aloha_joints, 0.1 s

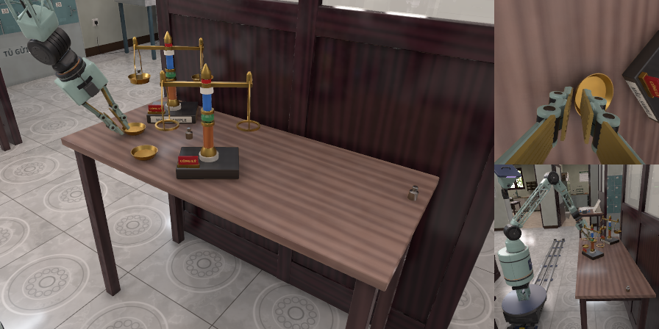R joints -27 42 110 -71 24 27, 828 260 799, 44 -20 -87, 80 -36 49, 14. Torso joints 11. Base. Camera -106 -638 1365, 79 35 -50, 42 -91 2
[-0.470, 0.735, 1.928, -1.240, 0.416, 0.467, 0.08, 0.011, 0.000, 0.000, 0.000]

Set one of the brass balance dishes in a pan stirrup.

[-0.466, 0.746, 1.925, -1.269, 0.410, 0.493, 0.08, 0.011, 0.000, 0.000, 0.000]
